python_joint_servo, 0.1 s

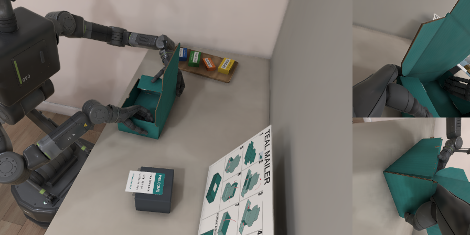R joints 68 23 -66 103 46 -50 -47, 561 58 836, 77 12 -63, -20 98 -7, 17, tips 15 33 123, 21 68 125, 4 63 125, -12 61 121, -28 63 109. L joints 27 56 -8 95 105 -56 25, 526 287 865, -3 -89 -46, -100 -1 9, 96, tips 31 11 122, 22 -106 124, 4 -106 125, -12 -107 121, -28 -104 102. Torso joints 189. Base. Camera 978 -587 1674, -29 64 -71, 89 45 4
right.servo_j([1.183, 0.407, -1.157, 1.790, 0.810, -0.871, -0.823])
right.gripper.move(0.017)
right.move_thumb(0.015, 0.033, 0.123)
right.move_index(0.021, 0.068, 0.125)
right.move_middle(0.004, 0.063, 0.125)
right.move_ring(-0.012, 0.061, 0.121)
right.move_little(-0.028, 0.063, 0.109)
left.servo_j([0.465, 0.976, -0.141, 1.655, 1.833, -0.977, 0.444])
left.gripper.move(0.096)
left.move_thumb(0.031, 0.011, 0.122)
left.move_index(0.022, -0.106, 0.124)
left.move_middle(0.004, -0.106, 0.125)
left.move_ring(-0.012, -0.107, 0.121)
left.move_little(-0.028, -0.104, 0.102)
torso.move(0.189)
base.move(0.000, 0.000, 0.000)

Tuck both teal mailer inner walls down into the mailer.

right.servo_j([1.162, 0.415, -1.161, 1.794, 0.783, -0.841, -0.831])
right.gripper.move(0.014)
right.move_thumb(0.015, 0.032, 0.123)
right.move_index(0.021, 0.069, 0.125)
right.move_middle(0.004, 0.064, 0.125)
right.move_ring(-0.012, 0.062, 0.121)
right.move_little(-0.028, 0.064, 0.109)
left.servo_j([0.453, 0.967, -0.135, 1.651, 1.830, -0.970, 0.409])
left.gripper.move(0.087)
left.move_thumb(0.014, 0.007, 0.122)
left.move_middle(0.004, -0.106, 0.126)
left.move_ring(-0.013, -0.107, 0.122)
